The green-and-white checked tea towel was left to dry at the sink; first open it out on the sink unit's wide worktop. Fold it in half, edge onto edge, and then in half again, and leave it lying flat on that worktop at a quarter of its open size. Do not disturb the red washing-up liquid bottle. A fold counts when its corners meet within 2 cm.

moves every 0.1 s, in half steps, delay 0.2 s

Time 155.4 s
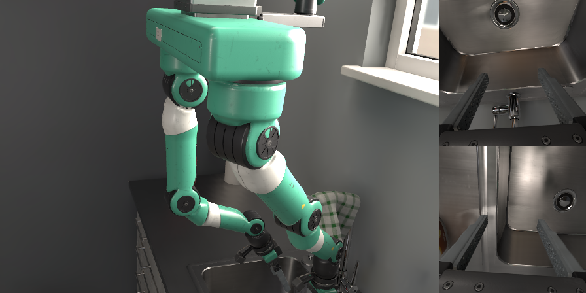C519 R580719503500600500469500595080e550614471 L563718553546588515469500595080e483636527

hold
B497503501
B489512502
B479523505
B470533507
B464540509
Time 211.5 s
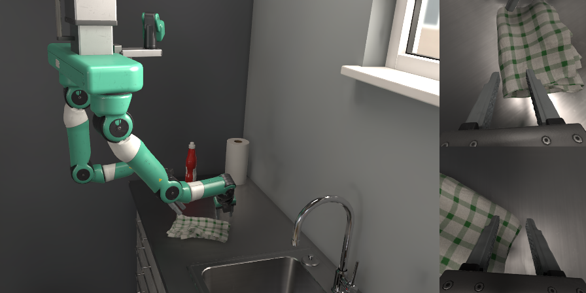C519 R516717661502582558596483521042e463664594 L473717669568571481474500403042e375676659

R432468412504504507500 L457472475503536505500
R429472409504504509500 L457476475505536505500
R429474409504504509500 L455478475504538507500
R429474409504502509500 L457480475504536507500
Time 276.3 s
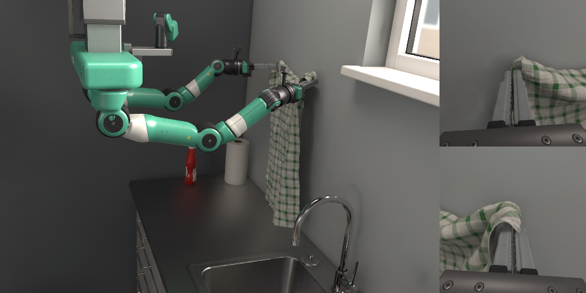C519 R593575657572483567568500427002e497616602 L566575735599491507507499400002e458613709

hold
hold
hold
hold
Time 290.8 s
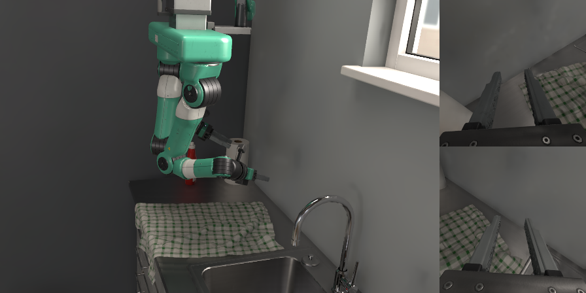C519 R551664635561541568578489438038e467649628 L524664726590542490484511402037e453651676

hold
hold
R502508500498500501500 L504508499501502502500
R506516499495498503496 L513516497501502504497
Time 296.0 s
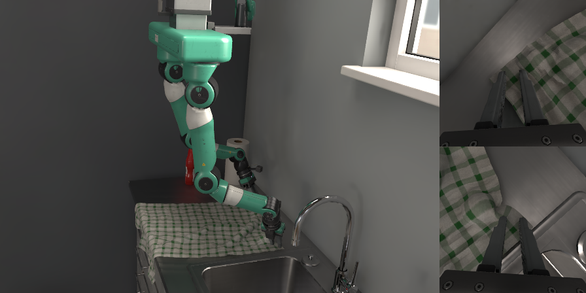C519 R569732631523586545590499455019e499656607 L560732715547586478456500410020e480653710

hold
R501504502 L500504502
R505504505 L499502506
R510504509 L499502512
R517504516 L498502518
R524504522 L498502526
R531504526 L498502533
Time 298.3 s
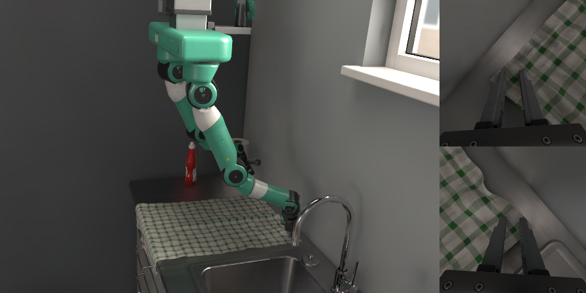C519 R589732646523586545590499455019e522650611 L560732734546586477456500410020e487649720

hold
hold
L500502502
hold
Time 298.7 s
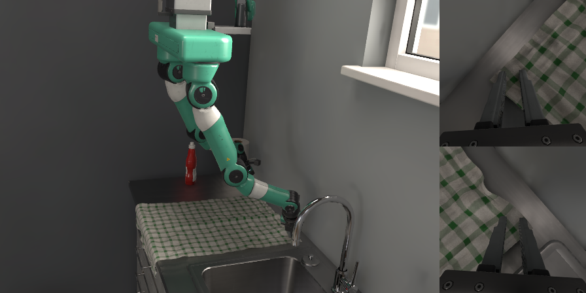C519 R589732646523586545590499455019e522650611 L560732734546586477456500410020e487649720

R498502501 L500500502
R498496501 L500496502
R498490501 L500488502
R502478500500500502500 L501478502
R507470497500500502508 L503470507501496502507
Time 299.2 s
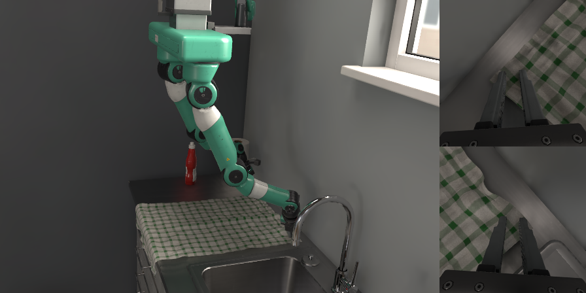C519 R589732646523586545590499455019e522650611 L560732734546586478456500410020e486649720

R512466493497502503500 L505466512501492502500
R517468490497504503512 L508468518501490504512
R522470487495504503500 L511470523503488505500
R524476487495504503507 L514474526503486505506
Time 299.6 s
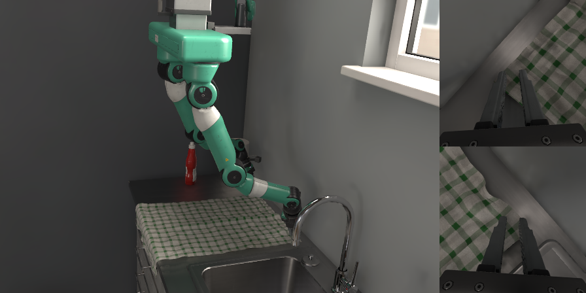C519 R590727646522587545589500455030e521650611 L560727736546586479459500409030e485650719

R519482490495504503500 L511480521501488504500
R514488493 L507488516501492502500
R507494496498502501500
L501498504
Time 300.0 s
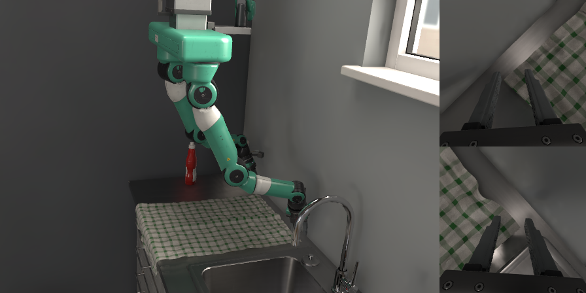C519 R594723644522588542588501453038e523649611 L562723740545588484466500406038e486649719

hold
hold
R500506502500498500500 L500506500500502502500
R498514501500496500500 L498514500500504502500
R497526503498492500500 L498526500501510502500
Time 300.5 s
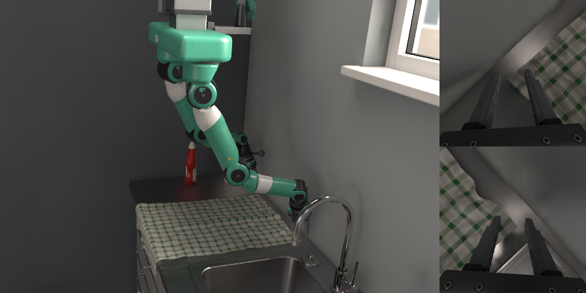C519 R594723643522589541588501452038e524649611 L562723740545588484466500406038e486649720

R495536503498490501500 L496536501501512502500
R497540503498490501500 L498542501501512502500
R500538502 L498538501501510502500
R498530501500496500500 L498530500
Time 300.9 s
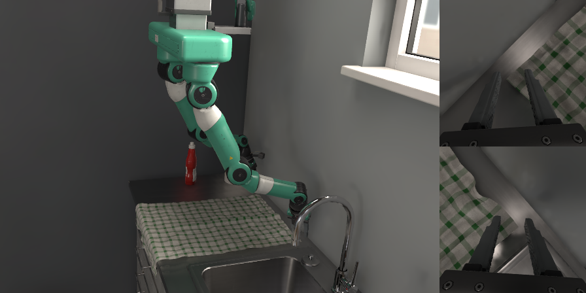C519 R594727644520589541590501456038e528647612 L562727740543589482461500408038e489647722

R498522500 L498522500
hold
hold
R500502500 L500502500
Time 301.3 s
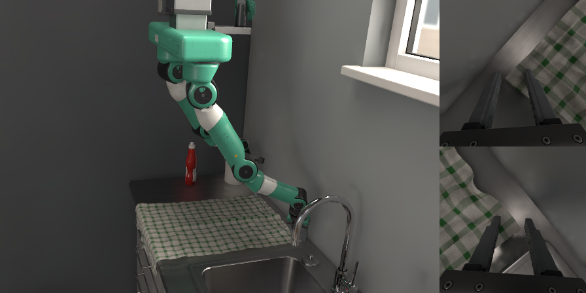C519 R593732644518589542591501458038e531645612 L562732740541589481458500409038e493645724

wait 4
R500504500 L500502500
L500504500
hold
hold
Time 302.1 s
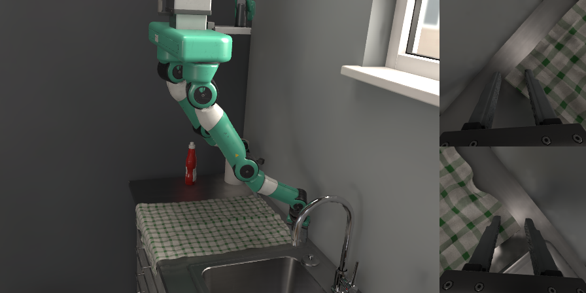C519 R594732644518589542591501458038e532645612 L562732740541589481458500409038e493644725

hold
L500502500
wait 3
R498506501498500500492 L500504498500500500492
R497508503498500500484 L501506494500500500485
R497508505 L502506492
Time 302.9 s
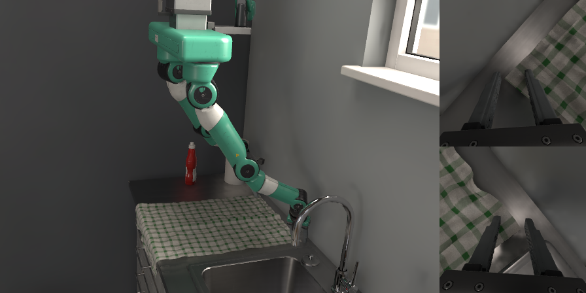C519 R594732644518589542591501458039e532645612 L562732740541589481458500409038e493644725

R497508505498500500490 L500506492502500500490
R494508507 L500506492502500500490
R494508507500500500493 L500506492500500500491
R494508509 L500506492
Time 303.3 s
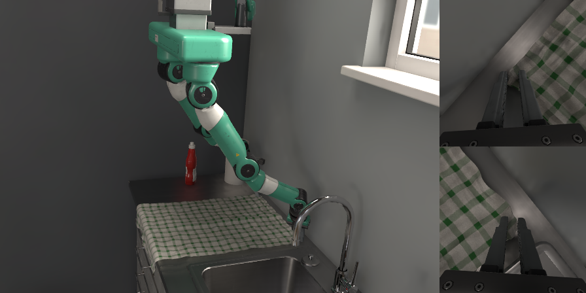C519 R594732645518589541591501458015e532644613 L562732739541589481458500409014e493644724

L500506490500500500497
R492508506
R493508504500500500495
hold
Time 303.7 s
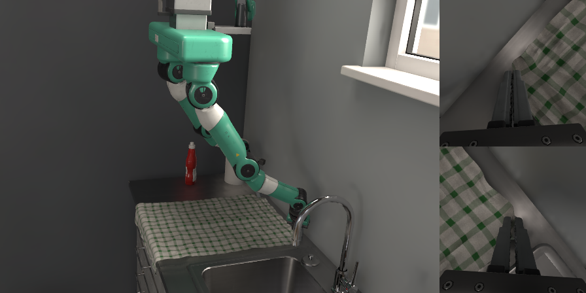C519 R594732646518589542591501458006e532645613 L563732739542589481458500409002e493645724

L495506495500500502500
hold
hold
hold
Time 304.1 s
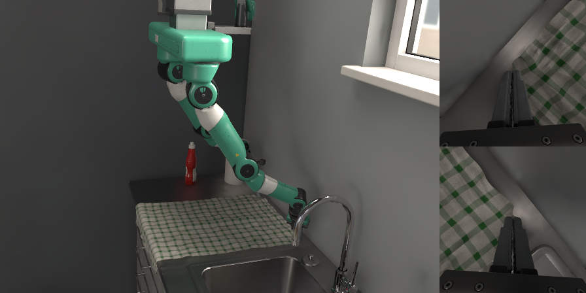C519 R594732646519589542591500458002e531645613 L563732739541589482458501409002e493645724

hold
hold
hold
hold
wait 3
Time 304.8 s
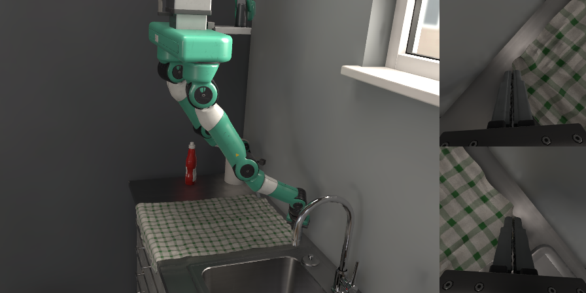C519 R594732646519589542591500458002e531645613 L563732739541589482458501409002e493645724

hold
hold
hold
hold
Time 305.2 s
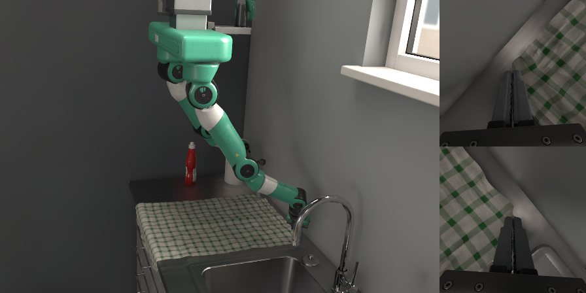C519 R594732646519589542591500458002e531645613 L563732739541589482458501409002e493645724

hold
hold
hold
hold
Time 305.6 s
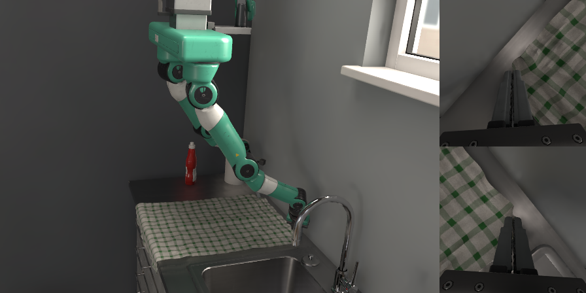C519 R594732646519589542591500458002e531645613 L563732739541589482458501409002e493645724

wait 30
L495506495
R493506503 L496504493
hold
R493504504 L497502493
hold
R493502503 L497500495
hold
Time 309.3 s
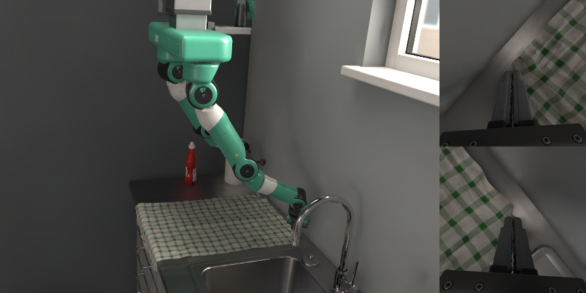C519 R593732647519589542591500458002e531645613 L563732738541589481458500409002e493645723

R494498501 L499496498
R496490501 L500488500
R498484501 L500482500
R500484500 L500484500
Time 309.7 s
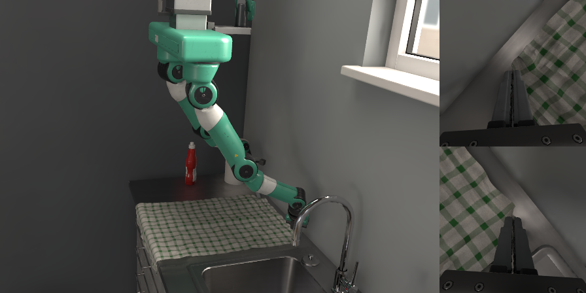C519 R592732647518589542591501459002e530646613 L563732738541589481458500409002e492645723

hold
hold
R500500500
hold
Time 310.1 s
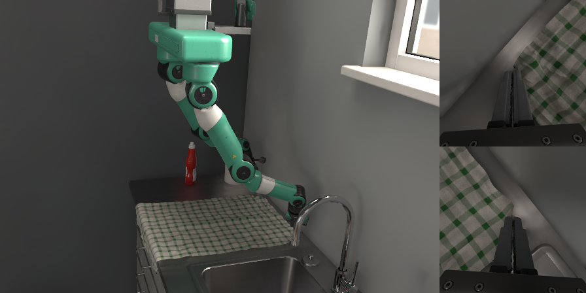C519 R592730647518589542591501459002e528647613 L563729738541589481458500409002e491646722

hold
R500492500500500498500 L498492500500500498500
R500482500501498496500 L498482500501502496500
R499468498503496495500 L498468501499504494500
R499452498506494493500 L498452501500506492500
R497434497508494492500 L496434501501508488500
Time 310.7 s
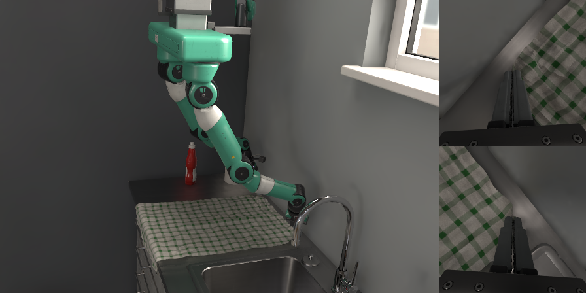C519 R592727647520588543591499460002e526648612 L562726738543588481457501410002e489648721

R497416495511492488500 L496418501500508484500
R497400495513490487500 L495402503500510482500
R497388495514488485500 L495388503499512479500
R497382495516488485500 L494380501499514477500
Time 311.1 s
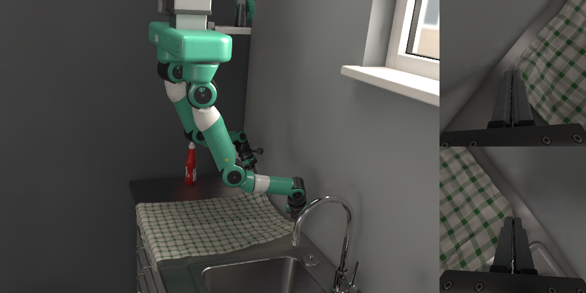C519 R592715646523585548593496463002e519651610 L562715738548585479454505411002e482651718

R495380495516488483500 L493378503499514477500
R495378495518488484500 L493378503497512477500
R495378495518488486500 L495380503497512479500
R497384495517490488500 L494386501494512480500
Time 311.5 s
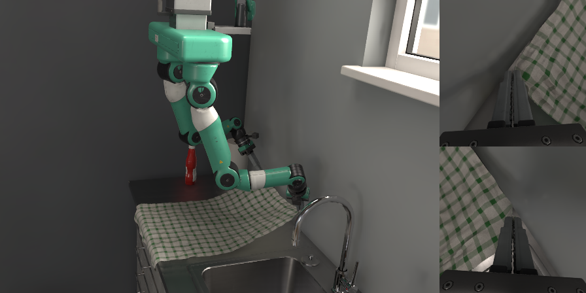C519 R591695645527578557594491468002e515652608 L561695738557578475448511415002e478652717

R497394495515490489500 L496394501496512481500
R497410497512492491500 L496410501496510483500
R497426497512492493500 L496426501497508487500
R499444498510494494500 L498446501498506491500
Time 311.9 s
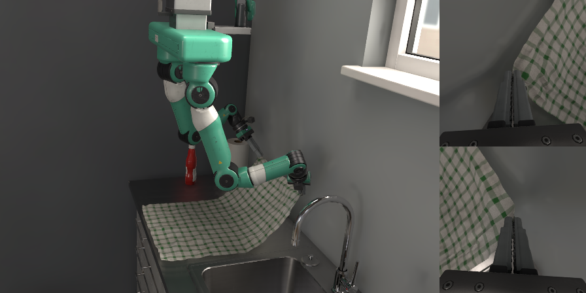C519 R591677644528571564595487472002e517652606 L560677739564571470445515418002e478652720

R500460498507496496500 L498462501497504493500
L500478500
R500490500
hold
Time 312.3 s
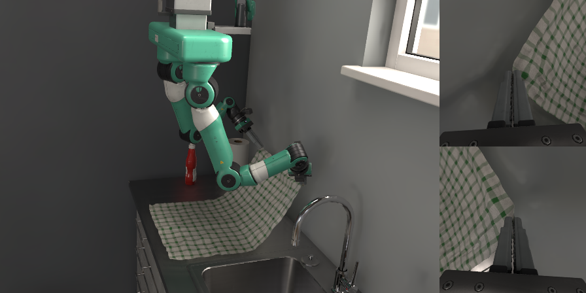C519 R590670644529567568596485474002e518651605 L559669739566568467443516419002e479651722

hold
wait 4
B499500500
B492500500
B480500500
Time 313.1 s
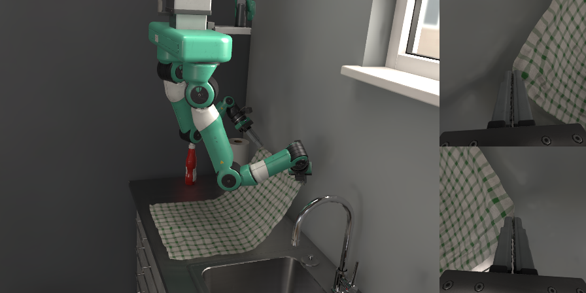C519 R590669644529567568596485474002e518651605 L559669739566567467443516419002e479651722

B466500500
B454500500
B445500500
B440501501
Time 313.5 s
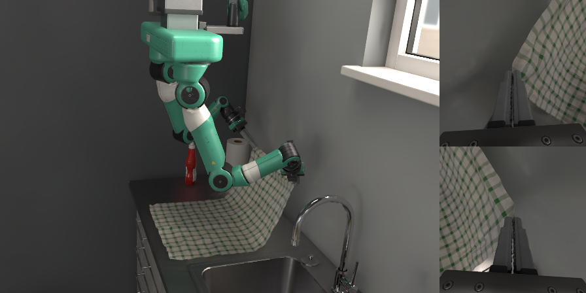C519 R578669640529567568596485474002e506651601 L547669735566567467443516419002e466651718

B439501501
B442500500
B447500500
B456500500
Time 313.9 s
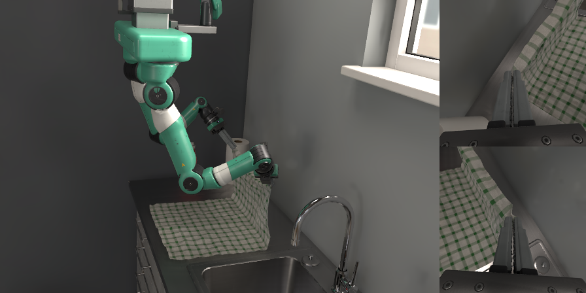C519 R553669631529567568596485474002e481651593 L522669726566568467443516419002e442651709

B468500500
B482500500
hold
hold
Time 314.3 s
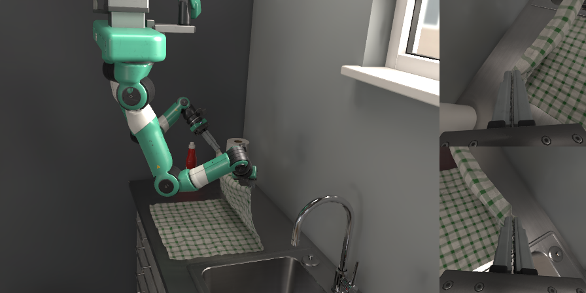C519 R539669626529567568596485474002e467651588 L508669721566567467443516419002e427651704

hold
hold
hold
hold
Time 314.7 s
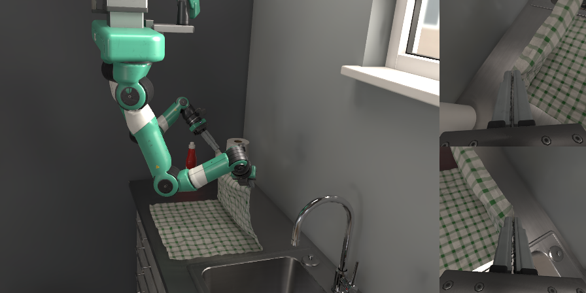C519 R539669627529567569596485474002e468651588 L508669722566567467443516419002e428651705

hold
hold
hold
hold
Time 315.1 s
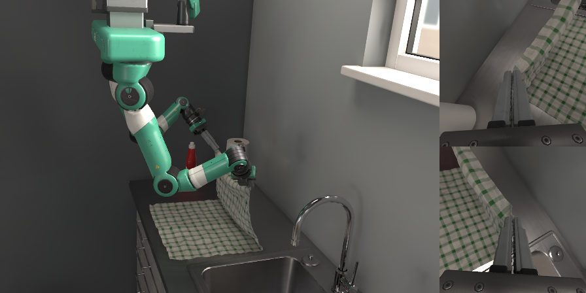C519 R539669627529567569596485474002e467651588 L508669722566567467443516419002e428651705

hold
hold
hold
hold
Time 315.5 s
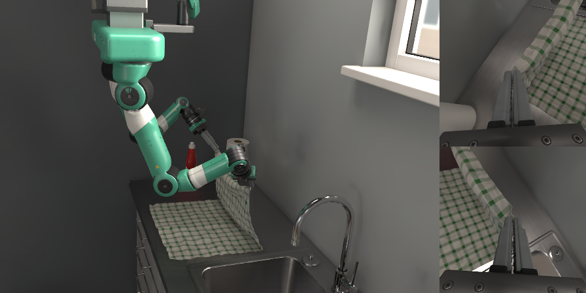C519 R539669627529567569596485474002e467651588 L508669722566567467443516419002e428651704

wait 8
R493502496498500500500 L493502496504502501500
R483504492494498499500 L481506493506502501500
R467512484491496496500 L466512488511506505500
R454522479487494495500 L451522482513508507500
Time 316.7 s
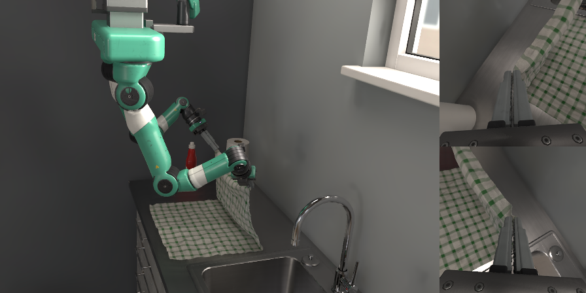C519 R539669626529567568596485474002e467652588 L508669721566568468443517420002e427651704

R437534473482490496500 L436534477516514510500
R425548470480486497500 L423548471516518510500
R417562468479482501500 L415562470515522514500
R415574468481476504500 L413574469513524515500
